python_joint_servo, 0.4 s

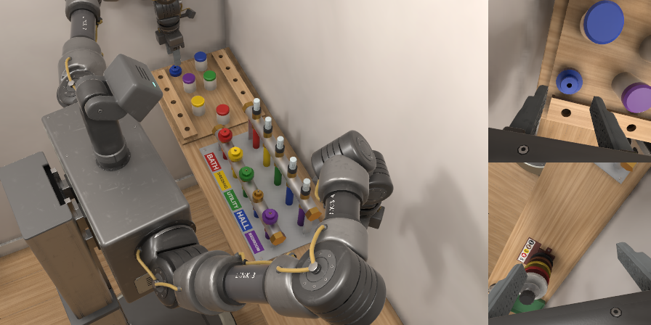R joints 155 43 -131 122 -75 42 -153, 405 -335 387, 0 0 -100, 76 65 0, 110. L joints 108 72 -128 84 -70 8 -81, 430 619 84, 0 0 -100, -5 -100 0, 53. Torso joints 735. Base. Camera -54 -722 1422, 28 51 -81, 87 -50 -1
right.servo_j([2.697, 0.742, -2.281, 2.121, -1.314, 0.725, -2.665])
right.gripper.move(0.110)
left.servo_j([1.889, 1.263, -2.237, 1.475, -1.219, 0.131, -1.419])
left.gripper.move(0.053)
torso.move(0.735)
base.move(0.000, 0.000, 0.000)

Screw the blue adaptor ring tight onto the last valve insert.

left.servo_j([1.782, 1.249, -2.239, 1.453, -1.110, 0.121, -1.412])
